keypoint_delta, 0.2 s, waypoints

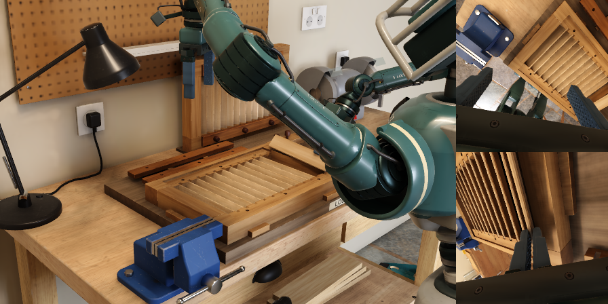R 254 513 1360, -51 76 -39, 55 64 53, 5. L -54 274 1099, 0 100 0, 28 0 96, 110. Base. Camera 621, 1 36 93, 100 -2 0

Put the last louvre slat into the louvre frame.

R495506495504505505499499500 L500500500 B500500500
